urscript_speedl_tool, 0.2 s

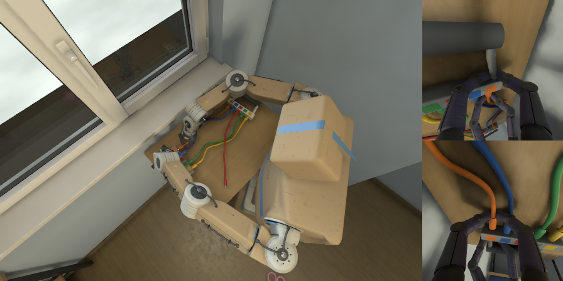R -168 1042 427, -30 95 -9, 63 12 -77, 8, tips 0 -11 146, 0 13 147. L -234 1039 378, -5 89 45, -64 -38 67, 9, tips 0 15 145, 0 -11 145. Base. Camera 1061, -2 92 40, 100 2 0

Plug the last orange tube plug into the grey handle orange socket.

speedl(in_tool([0.000, 0.000, 0.000, 0.00, 0.00, 0.00]), a=5) # right
rq_move(255) # right
set_thumb([0.000, 0.014, 0.001]) # right
set_index([0.000, -0.012, 0.001]) # right
speedl(in_tool([0.000, 0.000, 0.000, 0.00, 0.00, 0.00]), a=5) # left
rq_move(255) # left
set_thumb([0.000, -0.005, -0.005]) # left
set_index([0.000, 0.000, 0.000]) # left
set_base([0.000, 0.000, 0.00])
